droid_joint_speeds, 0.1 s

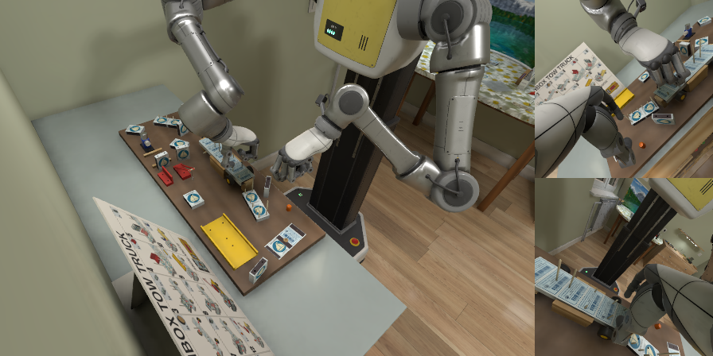R joints 78 26 -87 90 119 -80 -104, 490 2 946, -1 1 -100, -100 8 2, 22, tips 15 24 122, 17 78 123, 7 47 80, -11 44 71. L joints 11 34 -43 144 7 -98 47, 442 157 985, 0 -1 -100, -98 20 0, 22, tips 15 -24 122, 17 -78 123, 7 -47 80, -10 -43 71. Torso joints 845. Base. Camera 879 525 1535, -49 -51 -70, -77 64 7

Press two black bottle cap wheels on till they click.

[0.00, 0.00, 0.00, 0.00, 0.00, 0.00, 0.00, 0.78, 0.000, 0.000, 0.000, 0.000, 0.000, 0.000, 0.000, 0.000, 0.000, 0.000, 0.000, 0.000, 0.00, 0.00, 0.00, 0.00, 0.00, 0.00, 0.00, 0.79, 0.000, 0.000, 0.000, 0.000, 0.000, 0.000, 0.000, 0.000, 0.000, 0.000, 0.000, 0.000, 0.000, 0.000, 0.000, 0.00]
